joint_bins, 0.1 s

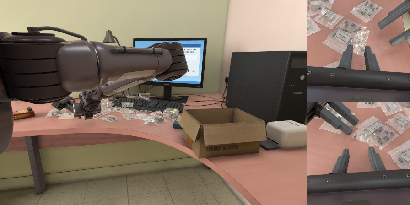R joints 95 59 -117 117 -15 -30 -78, 583 -135 37, 74 34 -57, 42 -91 0, 40. L joints 93 8 -128 48 2 52 -93, 652 -83 33, -5 -81 -59, -100 5 1, 24. Torso joints 539. Camera -236 -384 321, 96 -10 -26, -10 -99 1

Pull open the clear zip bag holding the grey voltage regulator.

128 128 128 128 128 128 128 92 119 119 129 103 131 149 124 55 128
